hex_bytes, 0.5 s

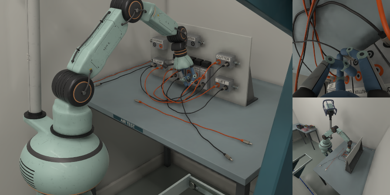R 174 711 1631, 20 97 -11, 66 -5 75, 14, tips 0 27 100, 9 2 143, -8 0 143. Base. Camera 778, -2 43 90, 100 4 0

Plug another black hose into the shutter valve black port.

80087C81D7987F4835FFF8008027FC800800800800800800800800800
